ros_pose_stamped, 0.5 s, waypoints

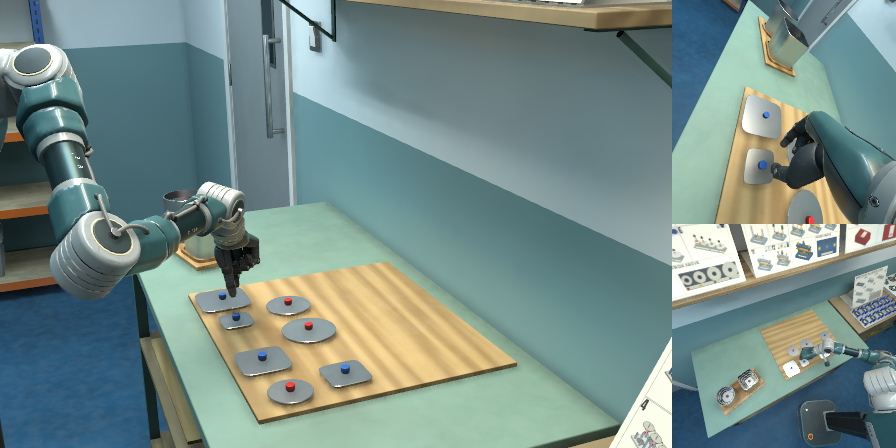R 224 -424 906, 1 -6 -100, 100 1 1, 16, tips 15 25 124, 15 69 126, 6 43 74, -10 40 66, -22 39 59. Base. Camera -1220 -682 1510, 95 4 -32, 3 -100 -2
pose: {position: {x: 0.2236, y: -0.4238, z: 0.9060}, orientation: {x: 0.704, y: 0.709, z: -0.021, w: 0.025}}
gripper: {position: 0.0156}
thumb: {thumb_x: 0.0152, thumb_y: 0.0254, thumb_z: 0.1243}
index: {index_x: 0.0150, index_y: 0.0687, index_z: 0.1256}
middle: {middle_x: 0.0064, middle_y: 0.0433, middle_z: 0.0742}
ring: {ring_x: -0.0100, ring_y: 0.0404, ring_z: 0.0659}
little: {little_x: -0.0216, little_y: 0.0388, little_z: 0.0593}
base: {forward: 0.0000, left: 0.0000, turn_left: 0.000}

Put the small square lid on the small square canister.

pose: {position: {x: 0.2101, y: -0.4282, z: 0.8833}, orientation: {x: 0.705, y: 0.709, z: -0.022, w: 0.024}}
gripper: {position: 0.0154}
thumb: {thumb_x: 0.0153, thumb_y: 0.0254, thumb_z: 0.1242}
index: {index_x: 0.0148, index_y: 0.0684, index_z: 0.1249}
ring: {ring_x: -0.0100, ring_y: 0.0405, ring_z: 0.0657}
little: {little_x: -0.0212, little_y: 0.0393, little_z: 0.0590}
base: {forward: 0.0001, left: 0.0000, turn_left: 0.000}
